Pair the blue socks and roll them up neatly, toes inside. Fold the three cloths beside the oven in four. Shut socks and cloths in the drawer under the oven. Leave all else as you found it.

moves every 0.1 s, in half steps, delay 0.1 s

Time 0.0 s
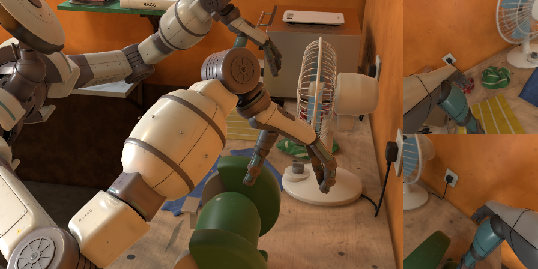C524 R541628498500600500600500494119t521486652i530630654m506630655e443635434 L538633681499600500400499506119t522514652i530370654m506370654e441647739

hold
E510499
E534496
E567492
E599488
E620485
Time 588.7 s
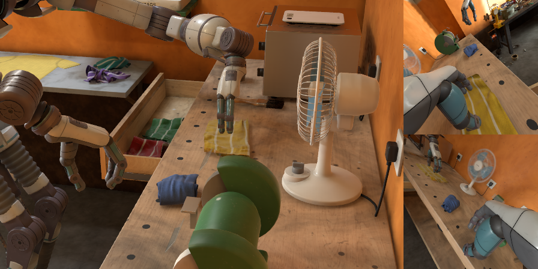C524 R442645526509600502597491524043t521526653i530590655m506590655e302574522 L519668663500600499511501599074t521489653i530395655m505395655e464622781

L500512498
L500518498
L502520500
L502522500
L502522498
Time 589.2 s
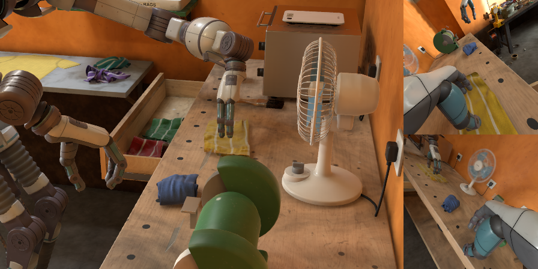C524 R442645526509600502597491524043t521526653i530590655m506590655e302574522 L519673662500600499511501599074t521489653i530395655m505395655e463624781

L502522498
L500522500
L500518500
L500512500
L500506500502500500500
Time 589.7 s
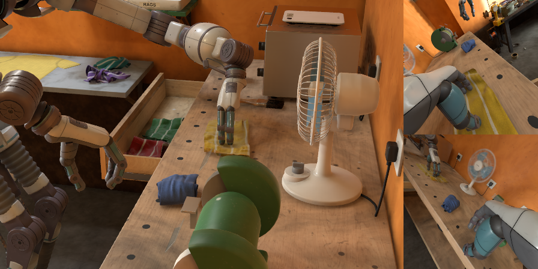C524 R442644526509600502597491524043t521526653i530590655m506590655e302574522 L519678662500600499511501599074t521489653i530395655m505395655e462626780

L500506500
L500506500500500500500t500498500i499501500m500501500
Lt500492500i499504500m500502500
R502500500 Lt501487500i500507500m500504500
Lt501484499i500509499m500505499
Lt501486499i500509499m500506499
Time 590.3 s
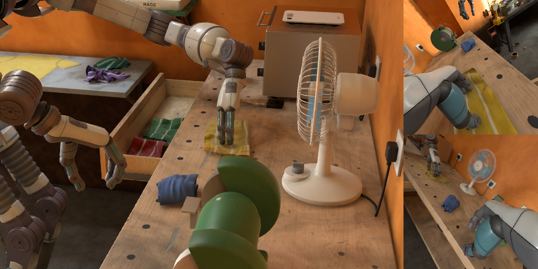C524 R442644526509600502597491524043t521526653i530590655m506590655e302574522 L519678662500600500510500599063t521482653i530401655m506398654e462626780

Lm500506500
Li500504500m500506500
Lt500498500
Lm500503500
Lt500500501m500502500
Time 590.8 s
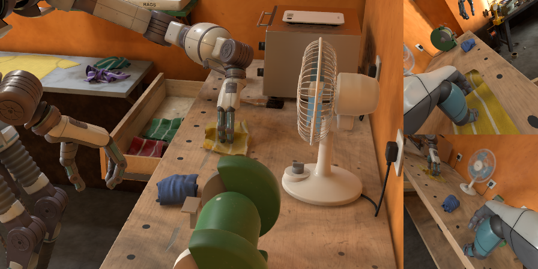C524 R442645526509600502597491524043t521526653i530590655m506590655e302574522 L519678662500600500510500599045t522472652i530409654m506406654e462626780

Lt500497500i500503500m500503500
Lm500503500
Lt500492499i500506500m500504500
Lt501489498i500507499m500505499
Lt501489498i500507499m500505499
Lt501492499i500506499m500505500
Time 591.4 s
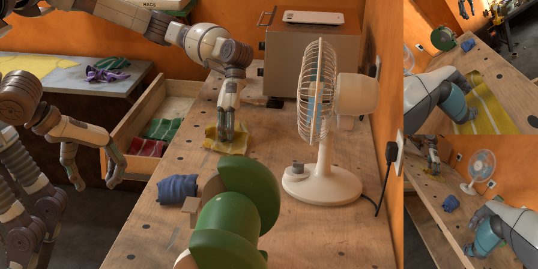C524 R442645526509600502597491524043t521526653i530590655m506590655e302574522 L519678662500600500510500599029t522464651i530416653m506412653e462626780

Lt500496500
Lt500500501i500502500
Lt499502501i500500501m500502501
Lt499504501i500499501
hold
Lm500501500
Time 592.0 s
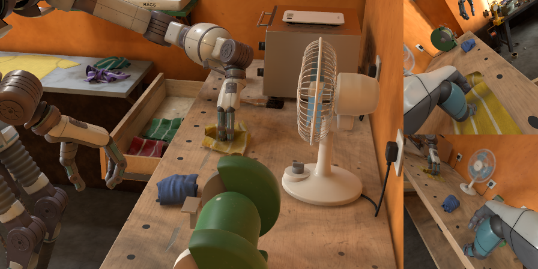C524 R442645526509600502597491524043t521526653i530590655m506590655e302574522 L519678662500600499511501599023t522461652i530420654m506417654e462626780

Lt500503501
Li500499501
Lt500504501i500498501m500499500
Lt500503501
Lt500499500i500501500m500501500
Lt500495499i500503499m500503500
Li500502499
Lt501492498i500504499m500503499
L500504500t501491498i500505499m500503499
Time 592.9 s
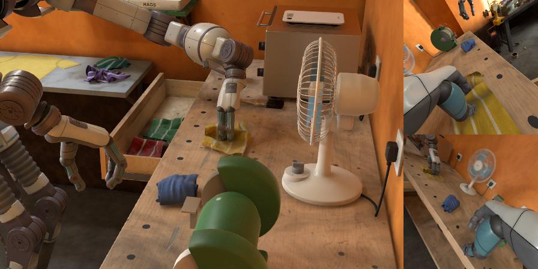C524 R442645526509600502597491524043t521526653i530590655m506590655e302574522 L519678662500600499510501599017t522458651i530422653m506420654e462626780

Li500505499m500503499
L500502500t500495499i500504499
Lt500496499i500503499m500503500
hold
L500500500i500502500
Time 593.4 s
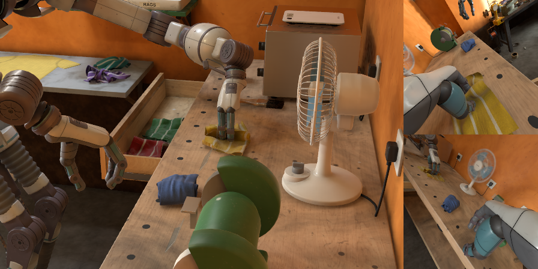C524 R442644526509600502597491524043t521526653i530590655m506590655e302574522 L519678662500600499511501599004t523450650i529428652m506424653e462626780

Lt500497500i500503500m500502500
hold
L500500500t500496499i500503499
Lt500495499i500504499m500503500
hold
hold
Lt500495498i500505499m500502499
Lt500494498i500506499
hold
Lm500502500
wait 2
Lt501493498i500506498m500502500
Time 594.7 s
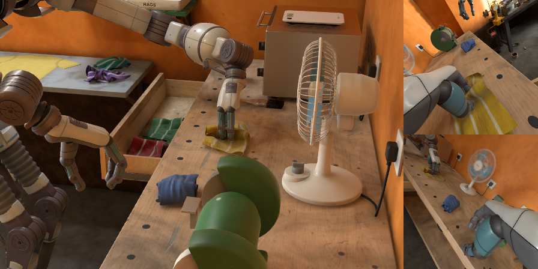C524 R442645526509600502597491524043t521526653i530590655m506590655e302574522 L519678662500600499511501599000t522449651i530429654m506429653e462626780

L500498500
L500490500
L500482500
L500476500502500500500
L500474500t501493498m500502499
L502470500502502500500
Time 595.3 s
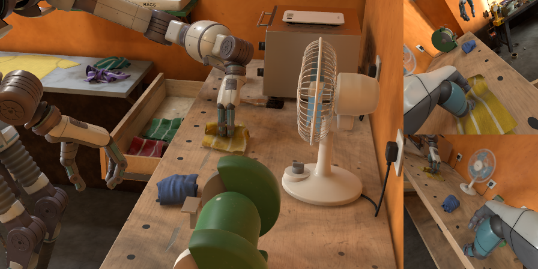C524 R442644526509600502597491524043t521526653i530590655m506590655e302574522 L519673662500600500511500599000t522449651i530429654m506430653e463624780

L502468502502502500500i499507498e512482503
L500466502e512480505
L496466504502500500500t501492498
L499460506502500500500
L497464508504502502500
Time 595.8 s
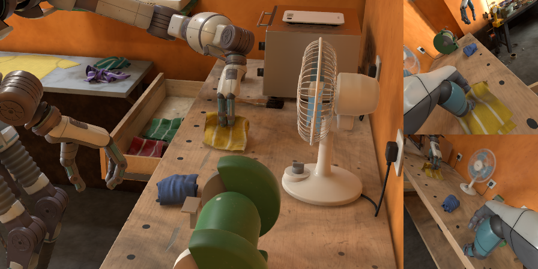C524 R442644526509600502597491524043t521526653i530590655m506590655e302575523 L519664663501600502511498599000t522449652i529429654m506431653e466619781

L497464508t501492497i500508497m501502500
L495464508502502500500i500509497
L495466508m500502500
L495464510502500500500
L493466513504500500500t501491497
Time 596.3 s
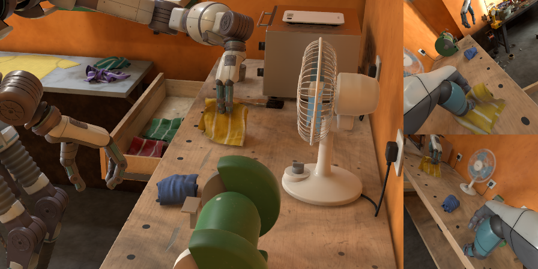C524 R442645526509600502597491524043t521526653i530590655m506590655e302575523 L518655665501600504513496599000t522449652i529429654m506431653e467615783

L491470511
L491472511502502502500
L493474513
L495476510502500500500e501480512
L493480511502500500500
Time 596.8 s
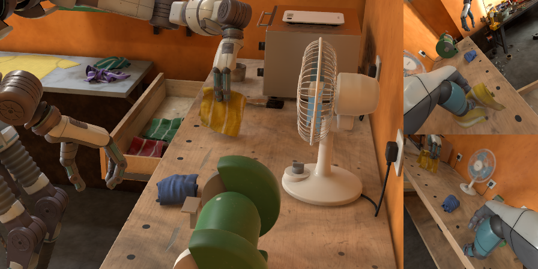C524 R442645526509600502597491524043t521526653i530590655m506590655e302575523 L516646669501600506513494599000t522449652i529429654m506432653e467611786

L493480509
L495490506
L498494504
hold
hold
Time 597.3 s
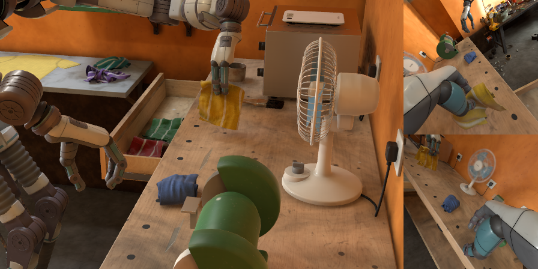C524 R442645526509600502597491524043t521526653i530590655m506590655e302574523 L515643671501600507514493599000t522449652i529429654m506432653e467609787

hold
hold
hold
hold
hold
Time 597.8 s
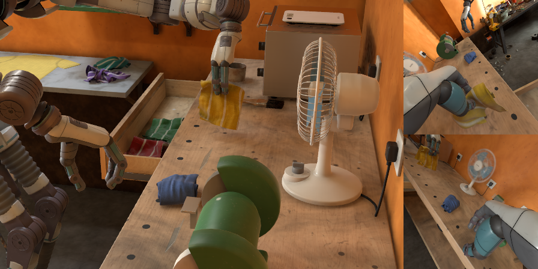C524 R442645526509600502597491524043t521526653i530590655m506590655e302574523 L515643671501600507514493599000t522449652i529429654m506432653e467609787

hold
hold
hold
hold
hold
L495500510502500500500
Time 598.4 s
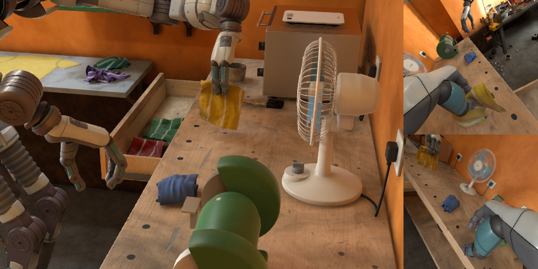C524 R442645526509600502597491524043t521526653i530590655m506590655e302574523 L515643670501600507514493599000t522449652i529429654m506432653e467609787

L488498523
L481496534502502500500
L475496542502502500500
L472496551
L471496557504500500500
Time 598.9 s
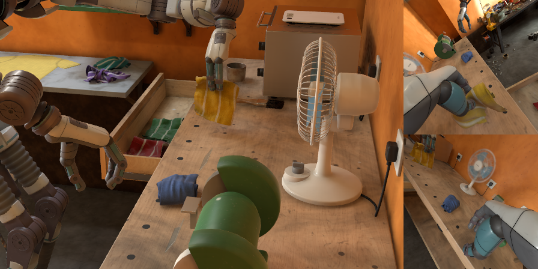C524 R442645526509600502597491524043t521526653i530590655m506590655e302574523 L509643680501600508514492599000t522449652i529429654m506432653e462609796

L467496563
L464496569504502500500
L462498577504502500500e459482566
L463498579506502501500e456478568
L463500581
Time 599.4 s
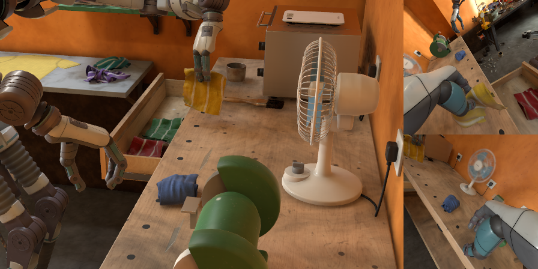C524 R442645526509600502597491525043t521526653i530590655m506590655e302575523 L499642700503599512515487598000t522449652i529429654m506432653e452605813

L463500579504502502500
L465500581506502499500
L465500581506500499500
L465502581506500501500
L465504579506502501500
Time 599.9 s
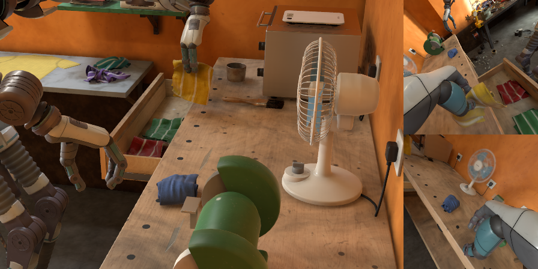C524 R442645526509600502597491524043t521526653i530590655m506590655e302574523 L489642722503599517516483597000t522449652i529429654m506432653e436600831

L465506579506502499500
L465508579506502499500e434464554
L465510581506500501500
L467512581506500501500
L469514581506502499500
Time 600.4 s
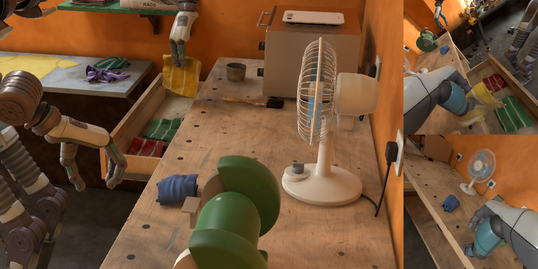C524 R442645526509600502597491524043t521526653i530590655m506590655e302575523 L480644744504598521517478596000t522449652i529429654m506432653e418591845

L473516583508502499500
L479516584508502499500
L485518584506502499500
L491522585506500499500
L497526585508500499500
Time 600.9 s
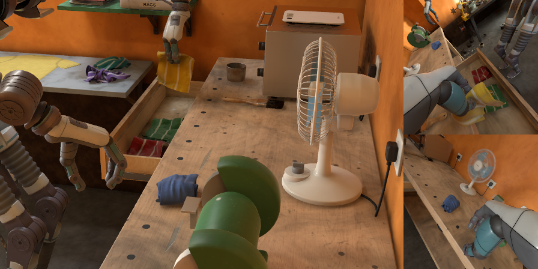C524 R442645526509600502597491524043t521526653i530590655m506590655e302575523 L475649768506596527518473594000t522449652i529429654m506432653e400581853

L501532582508500499500
L503536580506500499500
L502540576506500499500
L504542572508500499500
L504544566506500499500
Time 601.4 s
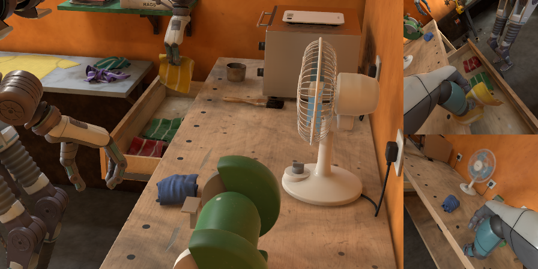C524 R442645526509600502597491524043t521526653i530590655m506590655e302575523 L475659789506594532518467593000t522449652i529429654m506432653e391576856

L505542562506500497500
L507540556506500497500
L506540550506500499500
L506538546
L506534542504500498500
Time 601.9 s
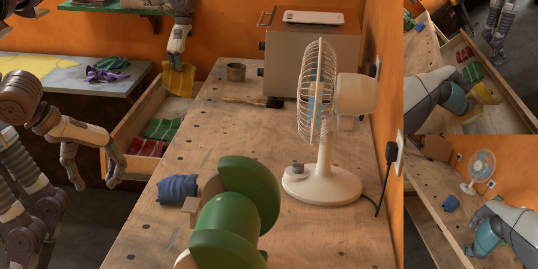C524 R442645526509600502597491524043t521526653i530590655m506590655e302575523 L477670804507593536518463591000t522449652i529429654m506432653e389575856

L505530538506500497500
L505530534
L504530528504500500500
L504530526
L504530520
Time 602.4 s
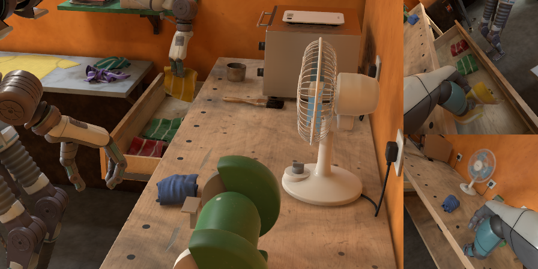C524 R442645526509600502597491524043t521526653i530590655m506590655e302575523 L478679813507592539517460590000t522449652i529429654m506432653e389575856

L503528516
L501518508
hold
hold
L500500500502500500500
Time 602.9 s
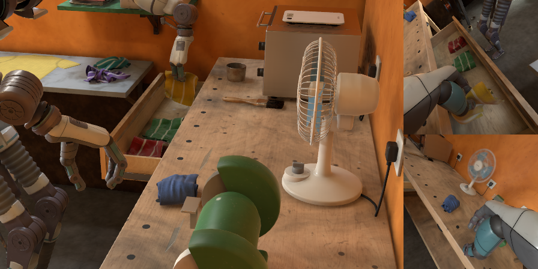C524 R442645526509600502597491524043t521526653i530590655m506590655e302575523 L478683816507592539517460590000t522449652i529429654m506432653e390576856

L500500500
hold
hold
hold
hold
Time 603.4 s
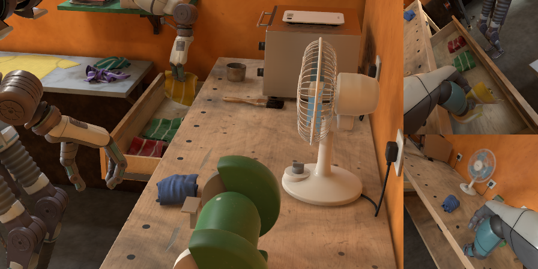C524 R442645526509600502597491524043t521526653i530590655m506590655e302575523 L478683816507591540517459590000t522449652i529429654m506432653e390577856

hold
hold
hold
hold
hold
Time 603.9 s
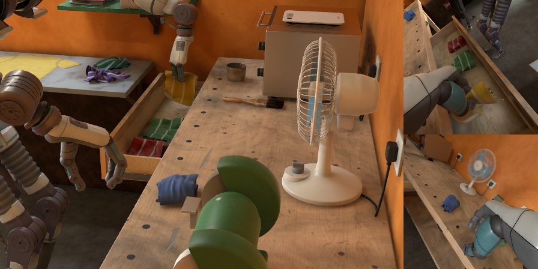C524 R442645526509600502597491524043t521526653i530590655m506590655e302575523 L478683816507591540517459590000t522449652i529429654m506432653e390577856

hold
hold
hold
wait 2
L500514502
L500530504
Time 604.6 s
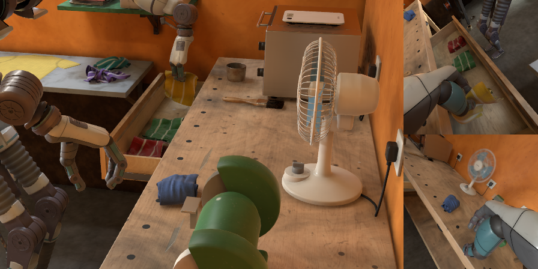C524 R442645526509600502597491524043t521526653i530590655m506590655e302575523 L478683816507591540517459590000t522449652i529429654m506432653e391577856

L500536502
L500534500
L499530492
L497526484
L496522476
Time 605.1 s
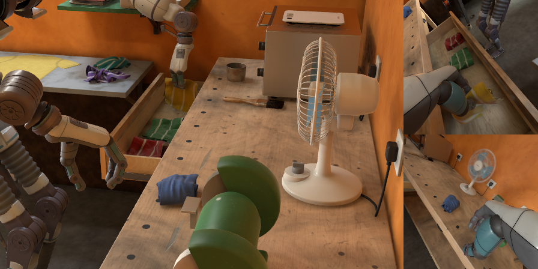C524 R442645526509600502597491524043t521526653i530590655m506590655e302575523 L478692815507591540517459590000t522449652i529429654m506432653e393581855

L494520472498500500500
L493518470496500500500
L494518472496500500500
L496518472496500500500
L496518472494500501500
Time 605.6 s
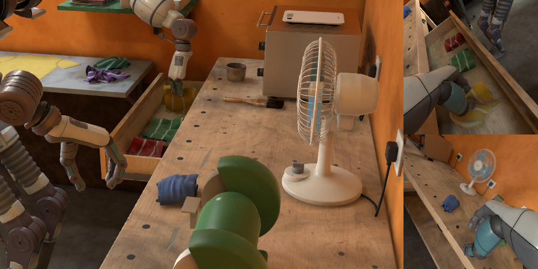C524 R442645526509600502597491524043t521526653i530590655m506590655e302575523 L477698807507592538517461591000t522449652i529429654m506432653e395584854

L494518472
L494520472496500500500
L494522472494502501500
L494522474494502501500
L496522476496500500500e514508495
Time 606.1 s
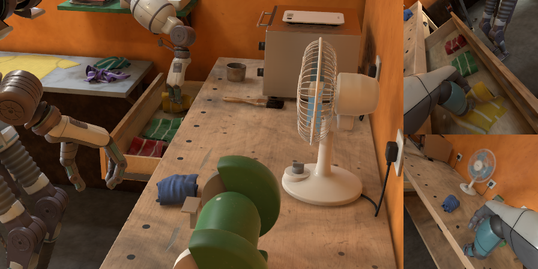C524 R442645526509600502597491524043t521526653i530590655m506590655e302575523 L475703800507594534518466592000t522449652i529429654m506432653e398588853

L496522478496500500500
L498518478494500501500
L494520478
L496520482496500500500
L497520484
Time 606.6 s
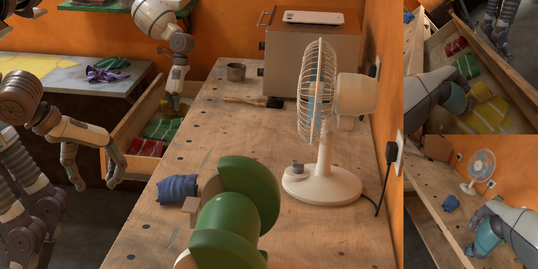C524 R442645526509600502597491524043t521526653i530590655m506590655e302575523 L474709794506595530518469593000t522449652i529429654m506432653e400591852

L497518484496500500500
L497516484
L497516486498500500500
L497514488498500500500
hold
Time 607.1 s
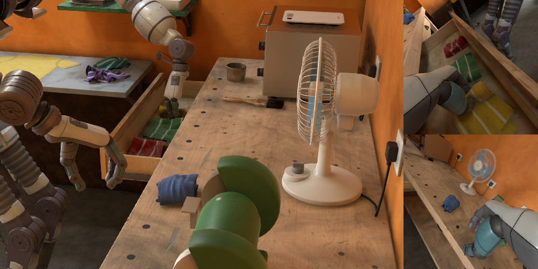C524 R442645526509600502597491524043t521526653i530590655m506590655e302575523 L473714789506596528518472594000t522449652i529429654m506432653e402594851

L500502498
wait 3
Lt501495498i500506498m501500500
Lt500502501i500502500m500498501
L497502492504500500500t500508501i500497500m500495501
L497504484506500499500t500508502i500498501m500496501
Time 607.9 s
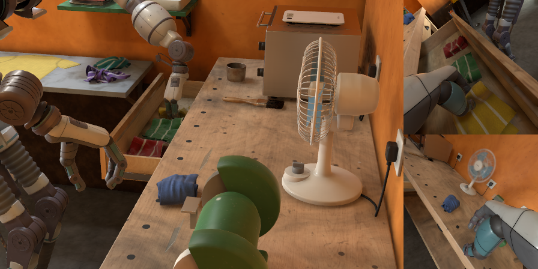C524 R442645526509600502597491524043t521526653i530590655m506590655e302575523 L473714788506596528518471594002t522452652i530429654m506429654e402594851

L496504480508500499500t500509501i500495501m500495501
L496502482508500499500t500503500i500498500m500498500
L499496488502500500500t500504500i500496500m500496500
L499490494494500501500t499500500i500499500m500499500
L500488496488500501500t500503500i500497500m500497500
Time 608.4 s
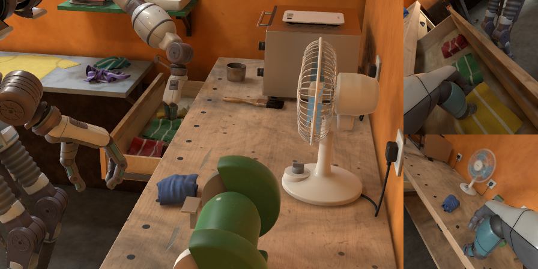C524 R442645526509600502597491524043t521526653i530590655m506590655e302575523 L473714785506595531518469593016t521460653i530424655m506424655e404595850

L500488496488500503500t500501500i500499500m500499500
L500490498488500503500t500505500i500496500m500496500
L500488498490500501500
L500484498494500501500t500503500
L500478498496500502500
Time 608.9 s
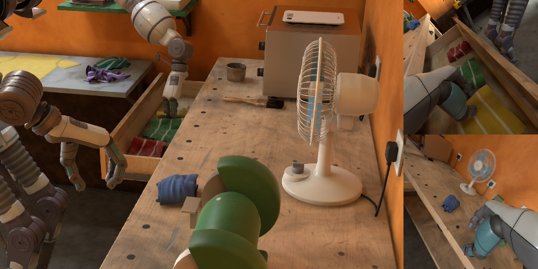C524 R442645526509600502597491524043t521526653i530590655m506590655e302575523 L472710783505597522519478596025t521465653i530420655m506420655e402593851

L500470504496500502500
L501464508496500500500
L501462512496500500500
L504464518496500500500
L506472520
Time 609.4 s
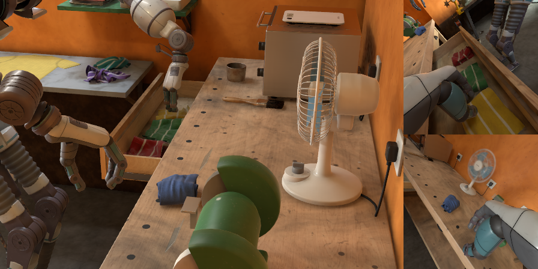C524 R442645526509600502597491524043t521526653i530590655m506590655e302575523 L473701786504598518519481596025t521465653i530420655m506420655e398588853

L503482516498500502500
L503490508
hold
L500500500
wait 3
L500488500
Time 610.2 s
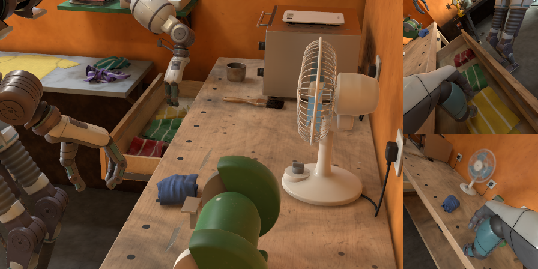C524 R442645526509600502597491524043t521526653i530590655m506590655e302575523 L473698788503598517519482597025t521465653i530420655m506420655e397586853

L500472498
L499458492
L499452488
L501446484
L502438476
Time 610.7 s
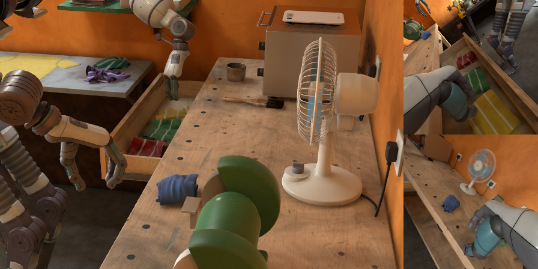C524 R442645526509600502597491524043t521526653i530590655m506590655e302575523 L473689786503598518519482597025t521465653i530420655m506420655e395582854

L505432463
L506432451498500500500
L509436439
L512440431
L512448425500498502500
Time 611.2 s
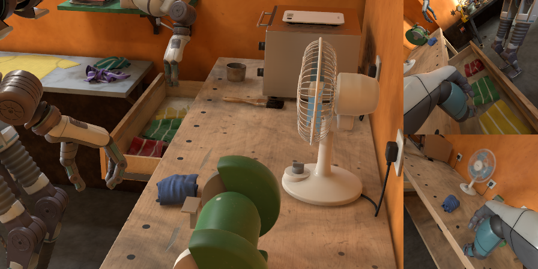C524 R442645526509600502597491524043t521526653i530590655m506590655e302575523 L474671773504598517519483597025t521465653i530420655m506420655e398583854

L513452423502496500500t500501500i500499500m500499500e545524482
L511458419502496500500t500502500i500497500m500497500e548526480
L511462415500496500500t500501500i500499500m500499500e556530473
L511470413500496500500t500504500i500496500m500496500e562530469
L510474411502496500500t500501500i500499500m500499500
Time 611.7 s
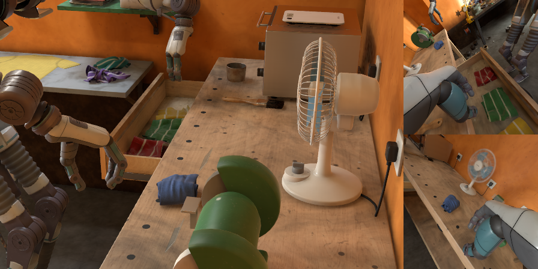C524 R442645526509600502597491524043t521526653i530590655m506590655e302575523 L478659751503598519516481597028t521466653i530418655m506418655e412591847

L510476409502496500500t500504500i500496500m500496500
L508478409502496500500t501501500i500499500m500499500
L508480409500496500500t501504500i500496500m500496500
L506482409500496500500t500501500i500499500m500499500
L506484409502496500500t500504500i500496500m500496500e569522444
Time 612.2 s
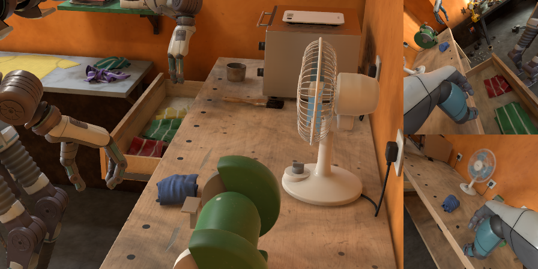C524 R442645526509600502597491524043t521526653i530590655m506590655e302575523 L480653727502598521512479597037t522470653i530413655m506413655e431600835

L506484409502496500500t500501500i500499500m500499500
L506484409500496500500t500504500i500496500m500496500
L506488407500496500500t500501500i500499500m500499500
L506488407502496498500t500504500i500496500m500496500
L504490407502496498500t500501500i500499500m500499500
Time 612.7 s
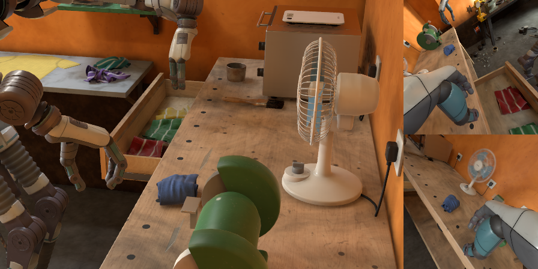C524 R442645526509600502597491524043t521526653i530590655m506590655e302575523 L482649699501597523507477597045t521474653i530409655m506409655e450606816

L506492407500496500500t500505500i500497500m500497500e558508423
L506494407500496500500t500502500i500499500m500499500
L506498407502496500500t500504500i500496500m500496500
L506498407502496498500t500501500i500499500m500499500
L506500407500496498500t500504500i500497500m500497500
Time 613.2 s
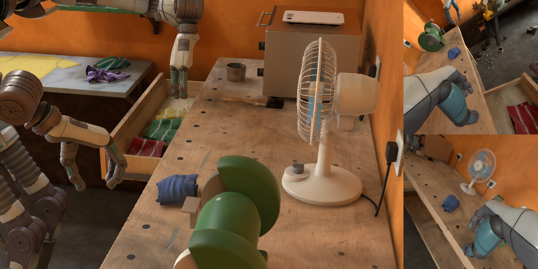C524 R442645526509600502597491524043t521526653i530590655m506590655e302575523 L484647676500597525504475597053t521478653i530405655m506405655e464609793

L504500407500496498500t500501500i500499500m500499500
L504500409502496500500t500504500i500496500m500496500e535498413
L506500407502496500500t500501500i500499500m500499500e533494413
L506500407500496498500t501504500i500496500m500497500
L506502407500496498500t501501500i500499500m500499500
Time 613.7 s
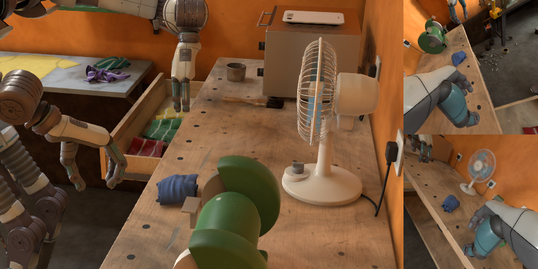C524 R442645526509600502597491524043t521526653i530590655m506590655e302575523 L485647651499596527500473596059t521481653i530403655m506402655e474609768

L506500407500496498500t500504500i500496500m500496500
L506504407502496500500t500501500i500499500m500499500
L506502407502496498500t500504500i500496500m500496500
L504502407500496498500t500507500i500494500m500494500e508490411
L504502407500496498500t500510500i500491500m500491500e505488413
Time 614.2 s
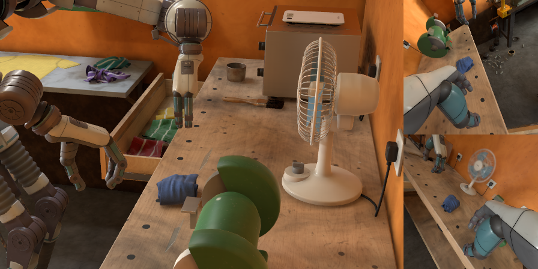C524 R442645526509600502597491524043t521526653i530590655m506590655e302575523 L487648626498596529496471596068t521485653i530398655m506398655e478608742

L502504409500496498500t500511500i500490500m500490500e500490410
L502504407500496498500t500510500i500491500m500491500e496492410
L502502407500496498500e494490408
L500508408502496498500e488490407
L498512410e484492409
